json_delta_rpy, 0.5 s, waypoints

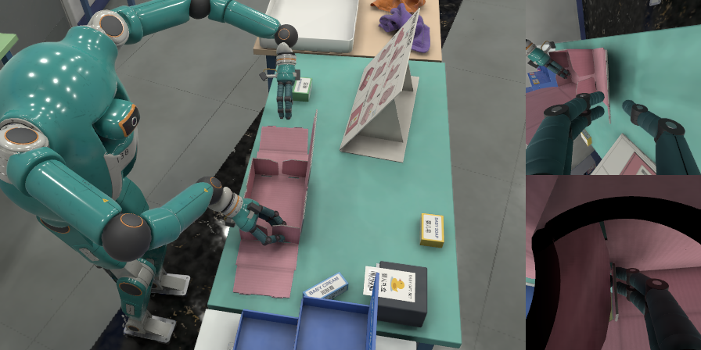R 580 -125 31, 74 1 -67, -1 100 1, 0, tips 0 -7 145, 12 7 147, -12 7 146. L 532 280 92, 10 -71 -70, 5 70 -71, 25, tips 0 21 146, 12 -20 146, -12 -20 147. Base. Camera 750 -878 1139, -17 64 -75, 98 19 -6

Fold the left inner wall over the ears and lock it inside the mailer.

{"right": {"position": {"x": -0.4, "y": 0.1, "z": -3.6}, "rotation": {"roll": -0.3, "pitch": 0.7, "yaw": 0.0}, "thumb": {"thumb_x": 0.0, "thumb_y": 22.7, "thumb_z": -13.6}, "index": {"index_x": 0.0, "index_y": -20.0, "index_z": -10.1}, "middle": {"middle_x": 0.0, "middle_y": -16.4, "middle_z": -7.9}}, "left": {"position": {"x": -1.9, "y": 7.5, "z": -39.6}, "rotation": {"roll": -7.2, "pitch": -4.2, "yaw": -0.8}, "grip": 0.24, "thumb": {"thumb_x": 0.0, "thumb_y": 3.0, "thumb_z": 0.0}, "index": {"index_x": 0.0, "index_y": -2.0, "index_z": 0.0}, "middle": {"middle_x": 0.0, "middle_y": -3.0, "middle_z": 0.0}}, "base": {"forward": 0.0, "left": -0.1, "turn_left": 0.0}}
